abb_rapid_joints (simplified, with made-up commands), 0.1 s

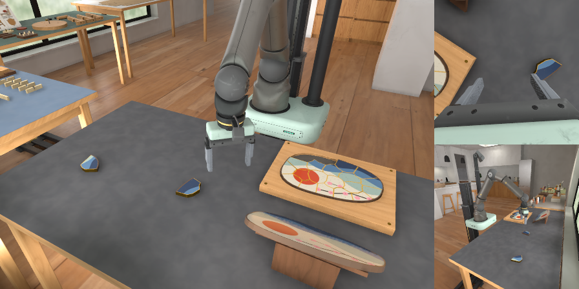R joints -4 27 2 102 -1 51 -34, 544 53 862, -1 1 -100, 65 -76 -1, 94. Torso joints 413. Base. Camera 1115 303 1339, -74 -37 -56, -46 89 1
MoveAbsJ [-4.0,27.0,2.3,102.4,-0.7,50.9,-34.4], v10, fine, tool0;
g_MoveTo 93.5;
Set_torso [412.9];
Set_base [0.0,0.0,0.0];

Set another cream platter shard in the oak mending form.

MoveAbsJ [1.8,31.5,3.2,95.8,-2.3,52.6,-46.5], v400, fine, tool0;
